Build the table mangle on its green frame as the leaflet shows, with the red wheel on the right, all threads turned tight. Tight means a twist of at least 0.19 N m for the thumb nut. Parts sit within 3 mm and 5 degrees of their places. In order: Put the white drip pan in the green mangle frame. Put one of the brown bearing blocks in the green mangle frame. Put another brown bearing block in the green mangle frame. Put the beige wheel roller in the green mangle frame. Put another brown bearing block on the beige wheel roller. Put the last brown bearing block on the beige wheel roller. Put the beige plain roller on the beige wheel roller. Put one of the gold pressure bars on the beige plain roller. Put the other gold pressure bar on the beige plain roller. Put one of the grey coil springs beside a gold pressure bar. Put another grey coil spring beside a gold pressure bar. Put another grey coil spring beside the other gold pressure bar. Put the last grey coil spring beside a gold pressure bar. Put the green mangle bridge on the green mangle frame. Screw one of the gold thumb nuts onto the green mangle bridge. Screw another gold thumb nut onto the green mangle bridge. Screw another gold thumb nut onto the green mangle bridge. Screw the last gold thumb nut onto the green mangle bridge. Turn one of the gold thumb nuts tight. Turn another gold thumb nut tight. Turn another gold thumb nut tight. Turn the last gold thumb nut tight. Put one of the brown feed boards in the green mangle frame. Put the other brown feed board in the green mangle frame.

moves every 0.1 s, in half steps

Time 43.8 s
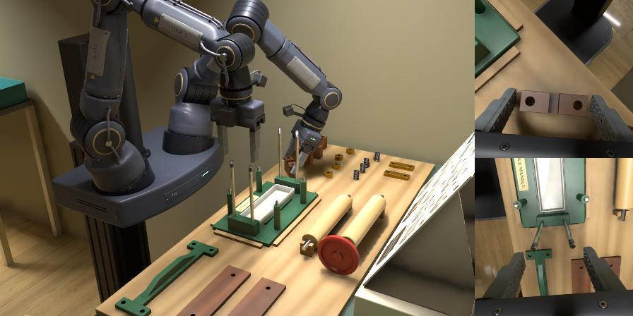C525 R496625509500600500584500446068e431537544 L531671589455589494485499599086e503563579

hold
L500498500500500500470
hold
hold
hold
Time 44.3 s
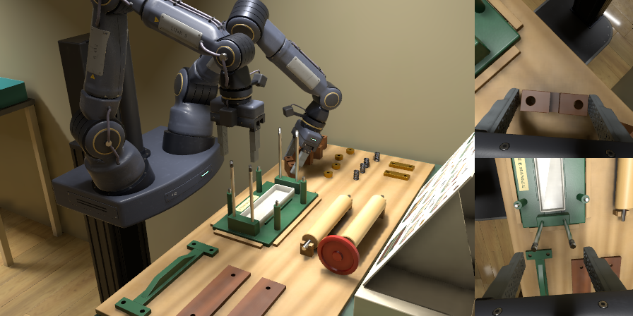C525 R496625509500600500584500446068e431537544 L531671589455589494485499599072e503563579

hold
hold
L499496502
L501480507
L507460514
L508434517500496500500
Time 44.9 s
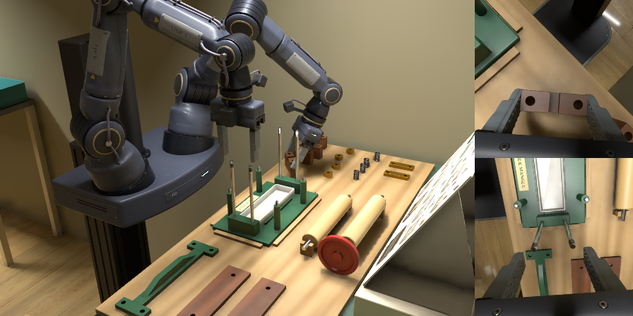C525 R496625509500600500584500446068e431537544 L532667590455589494485500599069e502561581

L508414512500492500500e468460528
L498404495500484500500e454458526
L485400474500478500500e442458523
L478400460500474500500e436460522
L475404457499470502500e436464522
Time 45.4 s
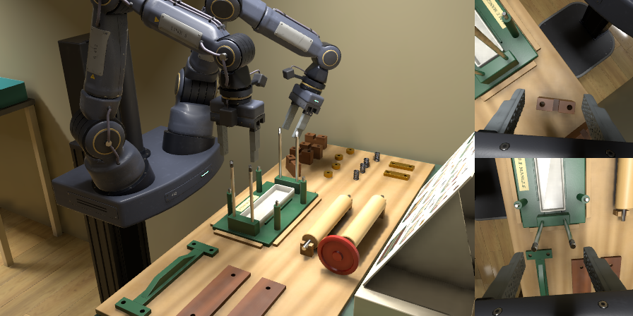C525 R495625509500600500584500446068e431537544 L531641586458590486469500595059e488549589

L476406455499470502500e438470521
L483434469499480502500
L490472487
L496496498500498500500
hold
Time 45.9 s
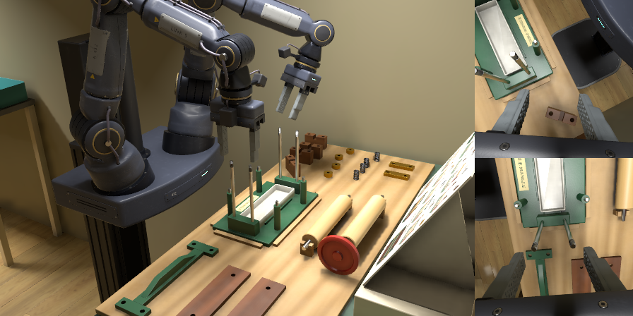C525 R496625509500600500584500446068e431537544 L527628580460589480455500589056e479544592

hold
L499512506500504500504
L503530512500508500515
L510552522500512500500
L513568530500516500525
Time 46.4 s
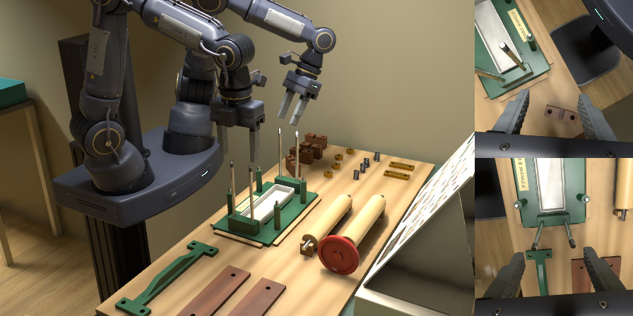C525 R495625509500600500584500446068e431537544 L529634582459589482460500592056e483546591

L513574534500520500500e553530477
L513580534500520500516e555536474
L510578526500516500500e553536477
L507574518500510500500e546536479
L504558511499506497500
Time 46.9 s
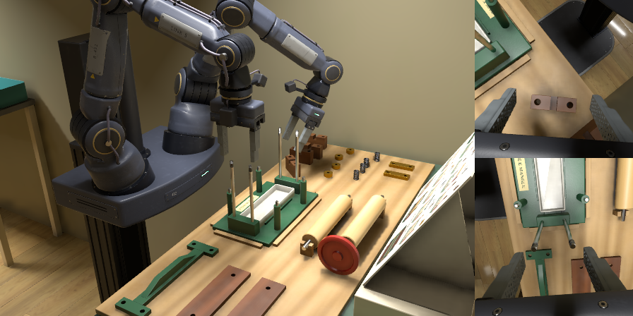C525 R496625509500600500584500446068e431537544 L532654590456589488474500597086e498555585

L500538504
L497518501
L499504502500500500500
hold
hold
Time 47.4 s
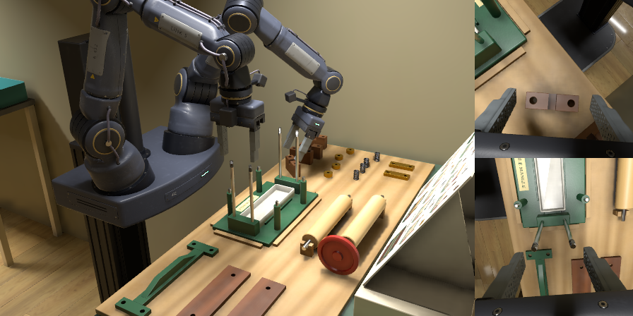C525 R496625509500600500584500446068e431537544 L533661591456589489476500597086e501558584

L498518499
L499538497
L498544499
L499536502
L497522501
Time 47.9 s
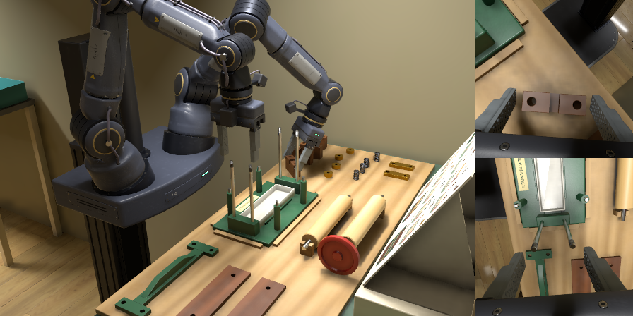C525 R496625509500600500584500446068e431537544 L533670590456589489476500597086e505562582

hold
hold
L499498502501500498470
hold
hold
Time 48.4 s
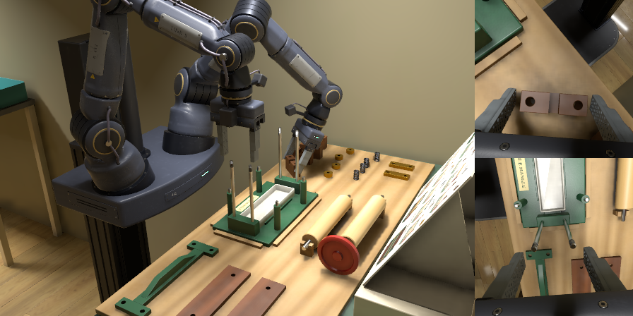C525 R496625509500600500584500446068e431537544 L533671590456589489476500597084e505562582

hold
hold
hold
L498496499
L498486499e493500495
L497476501
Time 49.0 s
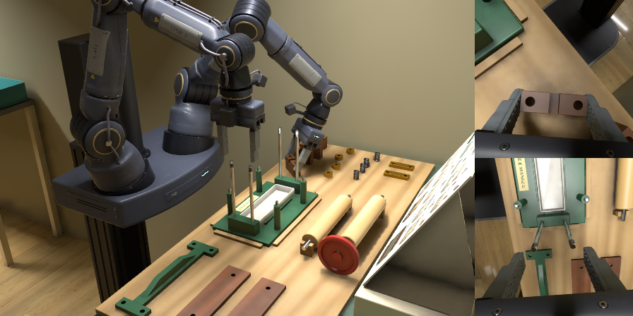C525 R496625509500600500584500446068e431537544 L533670590456589489476500597069e505562581

L497472501
L497474501
L499484502
hold
L498498499
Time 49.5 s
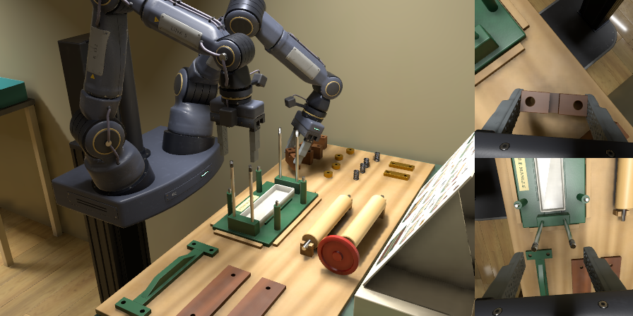C525 R496625509500600500584500446068e431537544 L533665590456589489476500597069e502559583

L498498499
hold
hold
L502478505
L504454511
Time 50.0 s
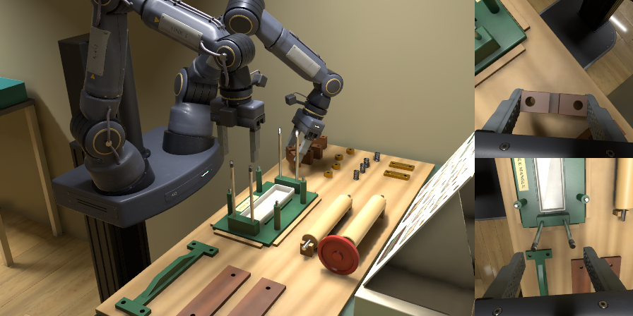C525 R496625509500600500584500446068e431537544 L533662591457589489476500597069e502559583

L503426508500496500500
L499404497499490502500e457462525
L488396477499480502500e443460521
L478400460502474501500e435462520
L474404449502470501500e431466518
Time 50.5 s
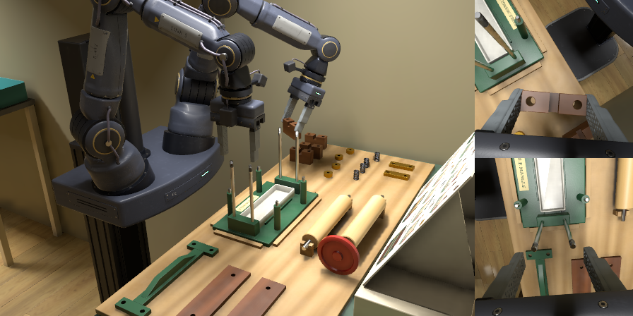C525 R495625509500600500584500446068e431537544 L531637586459590483460500592070e488548590

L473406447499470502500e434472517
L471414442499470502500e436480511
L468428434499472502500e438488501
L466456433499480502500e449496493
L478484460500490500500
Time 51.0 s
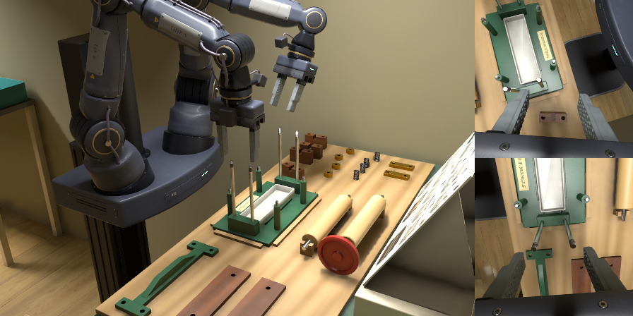C525 R495625509500600500584500446068e431537544 L523619569464589473440499580056e471543592

L493498491
hold
R496498498 L498502504500500500504
R487498485 L501518507
R476498465 L508538512500498500513
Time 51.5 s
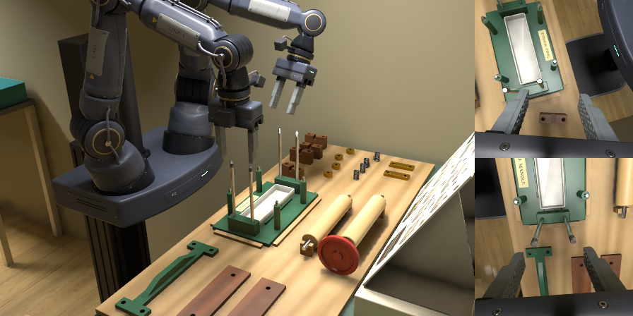C525 R494625507500600500584500446068e431537543 L524622570464589473439499579065e470543591

R460500441 L514566519
R447502422 L517586525498498499510e546522474
R440510417 L520596528e557528468
R436520416500500500497 L522600529500496500507e566534470
R439526419 L520598528e566538474
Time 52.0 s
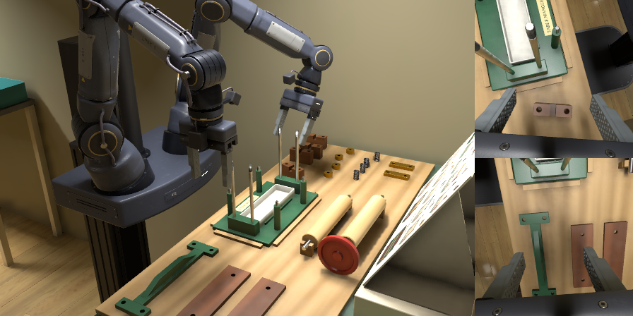C525 R479628485500600500584500446068e426537534 L529647576464589472437499578086e484550585

R439530419 L517592527499498497500e562540477
R437532418499500502496 L512576518
R437532418 L505552509
R437530418 L498526504
R443528425
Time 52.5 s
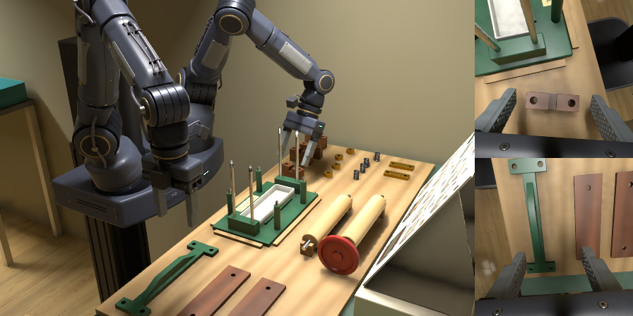C525 R465636465500600500584501446064e428539522 L532662579465589471437500577086e496557581

R454522441 L499498502
R471514461
R485506480498500499497
R495500496498500499497
hold
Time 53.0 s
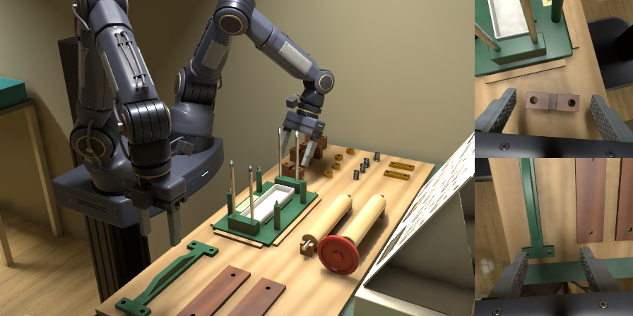C525 R458640455500600500584500446061e430542516 L532661579465589471437500577086e496557581

R498498504
hold
hold
L498512499
L498526499
L499540502501498503500
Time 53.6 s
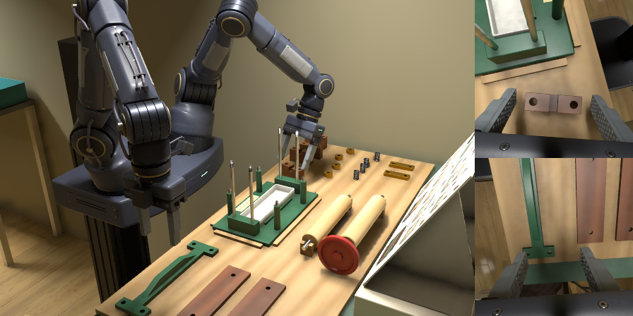C525 R457640455500600500584500446061e430542517 L532666579465589471436500577086e497559580

L498546504
L499538502500500500500e520526485
L499526502e512520488
L499512502e507510494
hold
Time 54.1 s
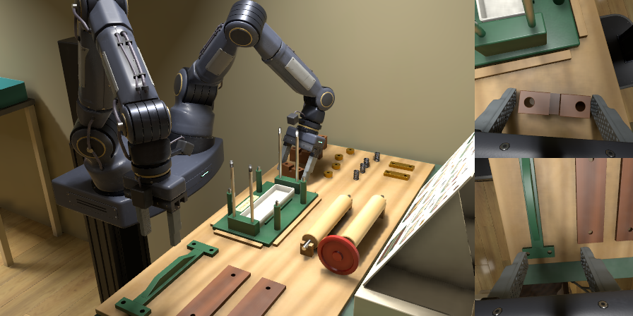C525 R458640455500600500584500446061e430542517 L532673579464589471436499577086e502564577

hold
L499500502500500500470
hold
hold
hold
hold
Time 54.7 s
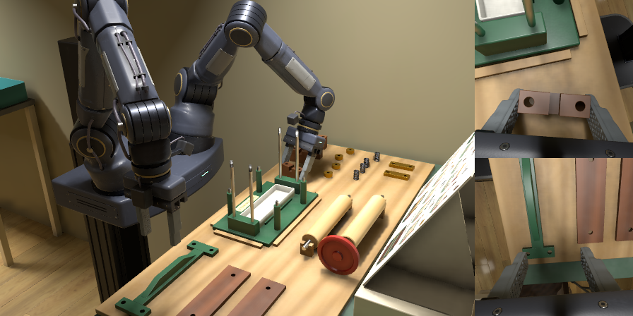C525 R458640455500600500584500446061e430542517 L532673579464589471436499577070e502564577

hold
L498496504
L505484513
L516470524
L523454536
L526442542
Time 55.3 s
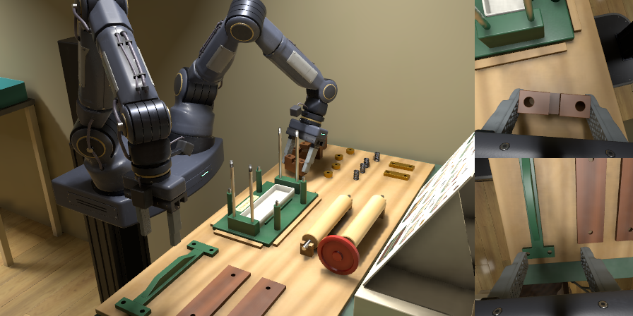C525 R458640455500600500584500446061e430542517 L535667584465589471436499577070e502561581

L518432530500498500500e485472524
L507426514500496500500e469468517
L492424492500494500500e455466513
L484424476500492500500e445466511
L480424470500492500500e441468511
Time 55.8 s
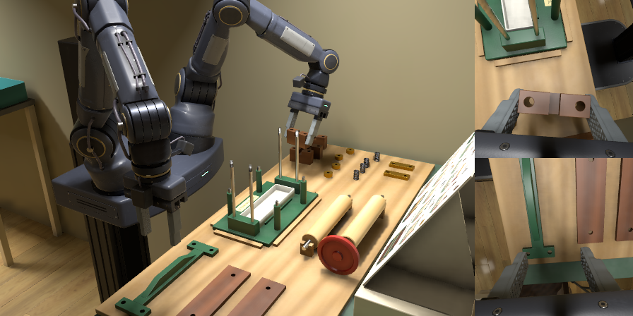C525 R458640455500600500584500446061e430542517 L536648585466589470432499574070e492552586

L479424469500492500500e442472512
L479426469499492502500e444476513
L479426467499492502500e449478513
L478430464500492500500e450482511
L474436458498492499500e449488506
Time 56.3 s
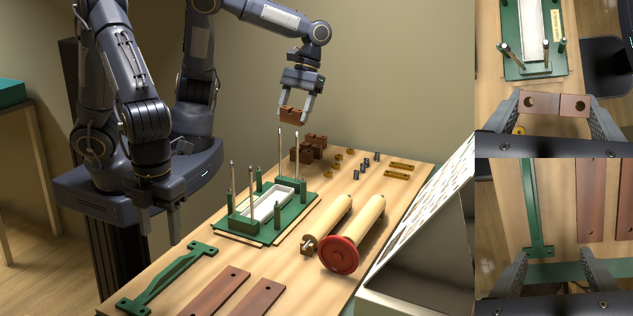C525 R458640455500600500584500446061e430542517 L531627576469589467427499568070e476545590

L469454447497494501500
L464470437500494500500
L462486433500494500500
L460494430500494500500e459512478
L461498429499494502500e462516472
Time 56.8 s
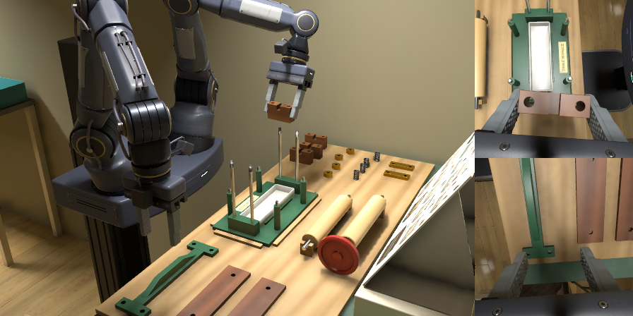C525 R457640455500600500584500446061e430542517 L522620560471589466423499564070e463545587

L460498426498496499500
L461500429498496499500
L462500431500494500500
L462498431500494500500e468518478
L462498431498496499500e469520476
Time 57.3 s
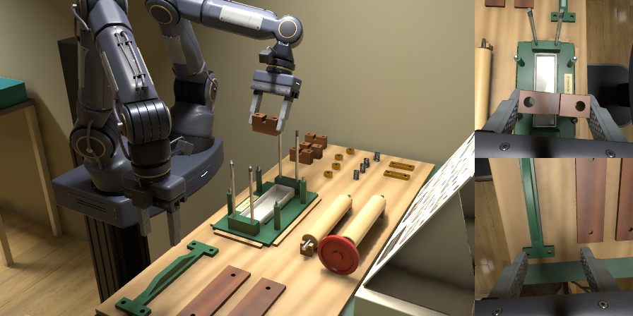C525 R457640455500600500584500446061e430542517 L511620538473589464420499560070e454550581

L459498428497496501500e472520479
L461498429497494501500e476520481
L461498429498494499500e476522479
L463498434500496500500e480520480
L464500437500496500500e485520480
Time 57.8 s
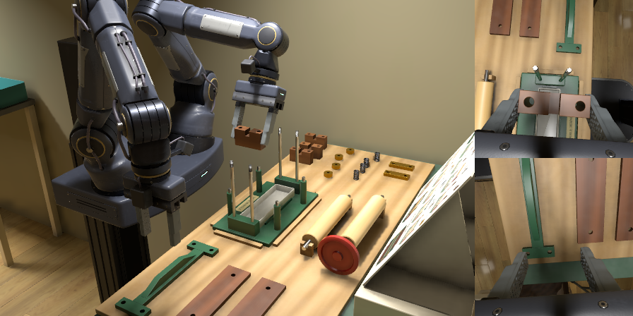C525 R457640455500600500584500446061e430542517 L500620517474589463417499556070e447556575

L471502446498496499500e487518484
L480512465e490516487
L489518486
L496512498
hold
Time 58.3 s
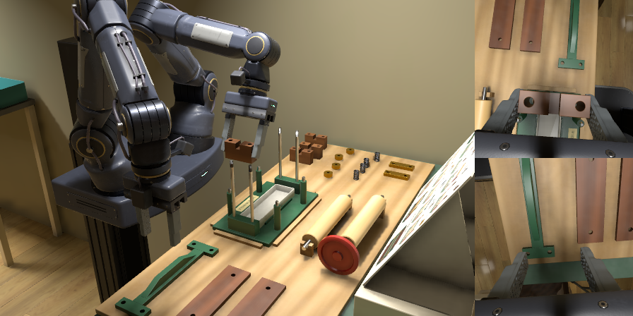C525 R457640455500600500584500446061e430542517 L496623509475589462416500554070e444559572

L500500504500498500500
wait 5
L500498504
hold
hold
hold
L498500504
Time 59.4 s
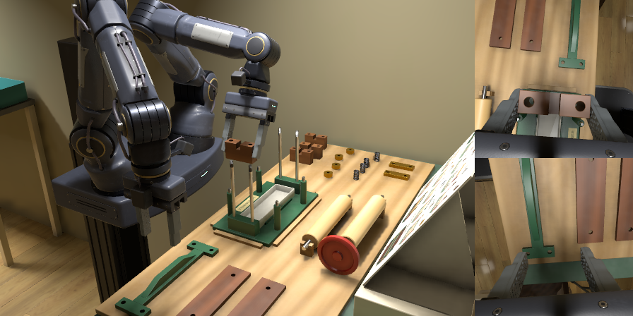C525 R457640455500600500584500446061e430542517 L496623509475589462416500554070e444559572

L498504504
L497508503
L497510503
L498510504
L500508504
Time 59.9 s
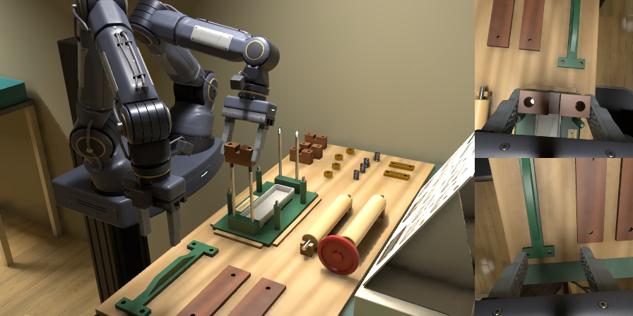C525 R457640455500600500584500446061e430542517 L495626509475589462416500554070e444560572

L500508504
hold
hold
L499500502497502501500
hold
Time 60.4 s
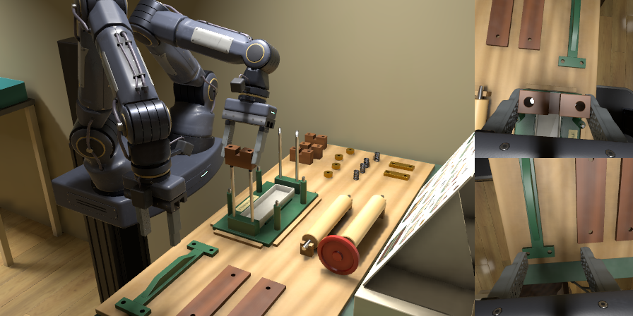C525 R457640455500600500584500446061e430542517 L496627509475589462416500554070e444560571

L500498504500500500500
hold
L499498502
L499516502
L498538504e498516484
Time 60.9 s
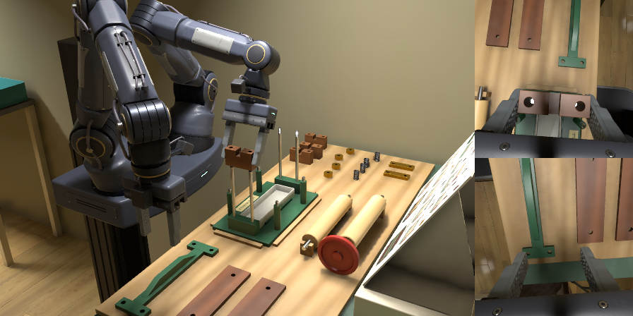C525 R457640455500600500584500446061e430542517 L496629509475589462416500554070e444560571

L498558504e499524478
L501576503e503528473
L501582503e506530470
L500584504e508532471
L498580504e509532474
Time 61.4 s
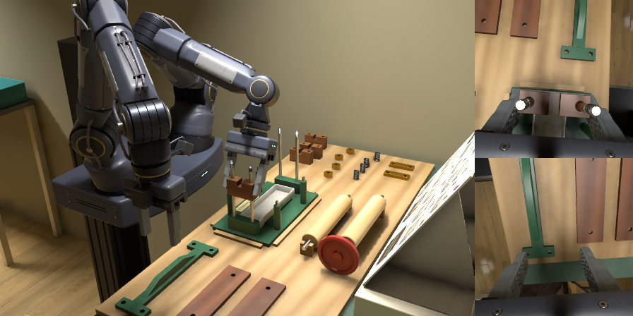C525 R457640455500600500584500446061e430542517 L496649509475589462416500554070e445568564

L498572504e509532474
L498552504
L501532503500500500510
L501514503
hold
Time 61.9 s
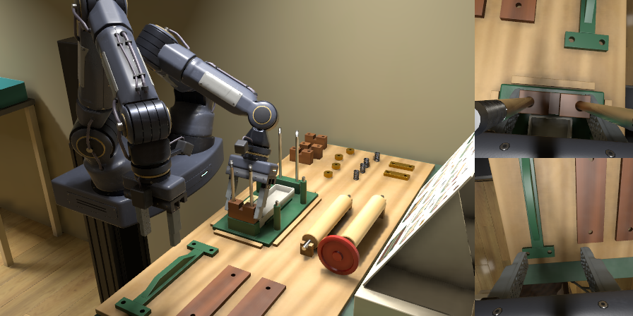C525 R457640455500600500584500446061e430542517 L496662509475589462416499554070e447573559

hold
hold
hold
L498496504
L498482504
L499460502
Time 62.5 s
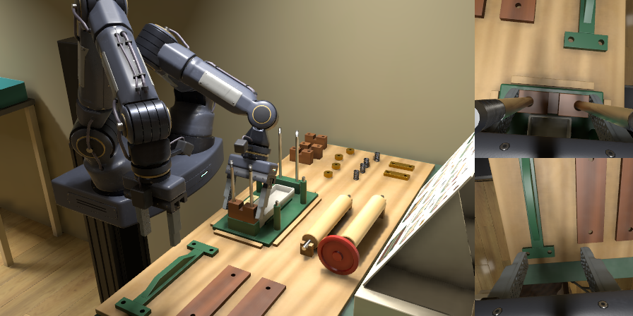C525 R457640455500600500584500446061e430542517 L496661509475589462416499554080e447572560

L500430504e490472522
L503406508e489464530
L503394508e491460535
L503394508e496464535
L508408512e500468530
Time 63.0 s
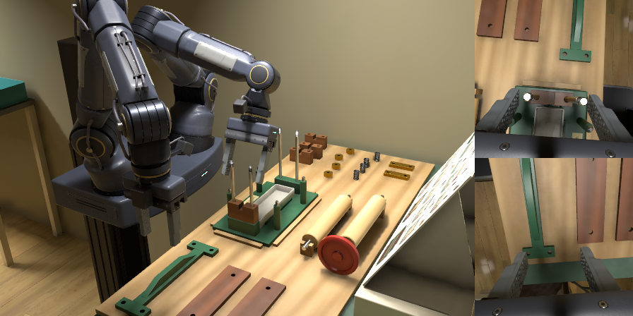C525 R457640455500600500584500446061e430542517 L496636510475589462416500554080e445562569

L513432521e507474525
L524456539e513476521
L535476559e518478519
L547490577e527476518
L557496590e536476518
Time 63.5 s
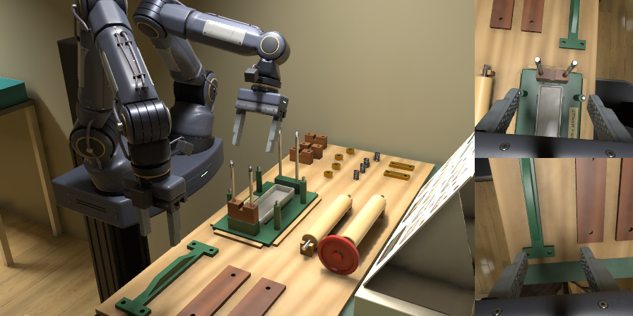C525 R457640455500600500584500446061e430542517 L504625523475589462416500554080e449555575

L560496594e542476518
L559496595e546478520
L558496593e548482519
L560496594e553484519
L559496595e557484520
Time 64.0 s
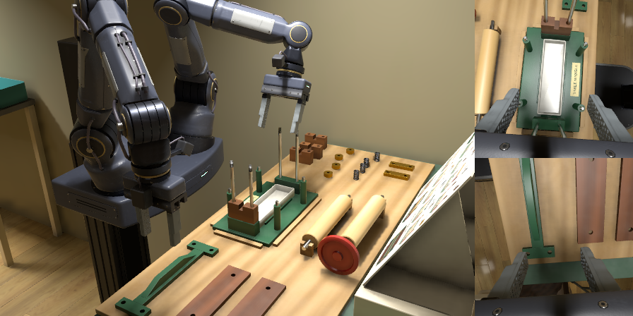C525 R457640455500600500584500446061e430542517 L521624548475589462416500554080e461549581

L557498595e557486520
L553510595e557492518
L547524597500500500503e560496517
L534540593e558500517
L524554591501500498505e558504512
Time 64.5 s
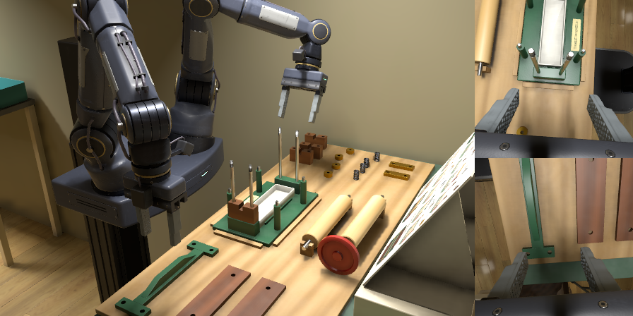C525 R458640455500600500584500446061e430542517 L534630574474589461416499554080e478547586

L519560587e559508510
L518566589e569512512
L517566586e572518516
L517564586501500498503e575522517
L514562578e573526519
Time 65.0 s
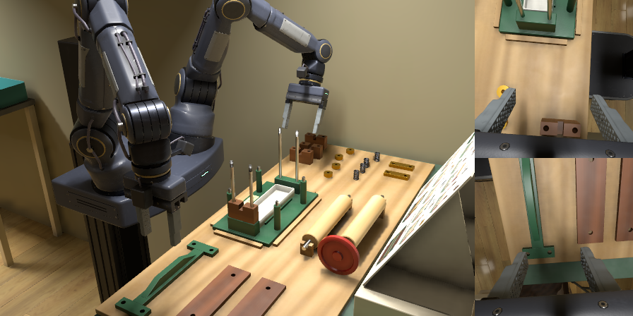C525 R458640455500600500584500446061e430542517 L539646595475589461416500554088e497551591

L512560568
L508556547502500501500
L503546523
L500528509
L499510502
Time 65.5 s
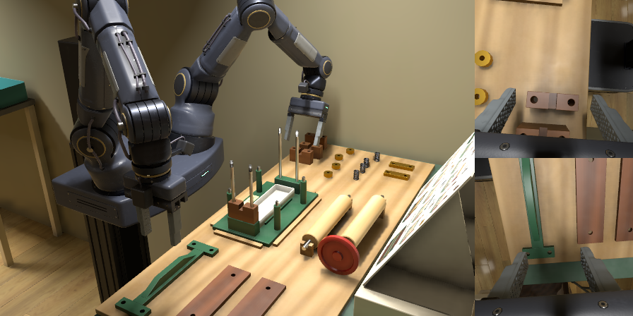C525 R458640455500600500584500446061e430542517 L542661608475589462416500555088e510557594

hold
hold
hold
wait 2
L498498499
hold
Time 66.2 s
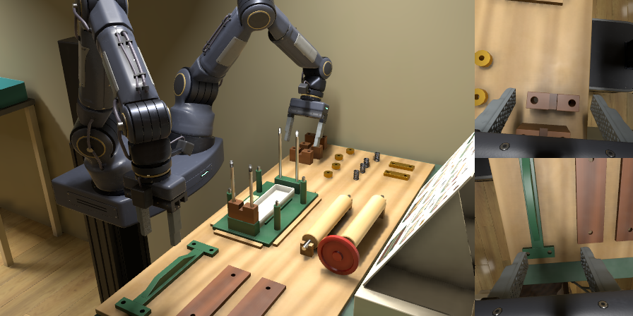C525 R458640455500600500584500446061e430542517 L542661608475589462416500554088e510557594

hold
hold
L497512501
L497526503
L498540504e526526491
L499546502e528530490
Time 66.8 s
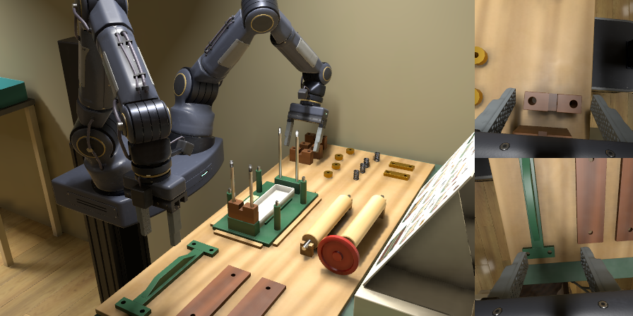C525 R458640455500600500584500446061e430542517 L541667608475589462416500555088e513560593

L500540500e524526495
L497528501e517518496
L497512501
hold
L499500502
L499500502500500500468
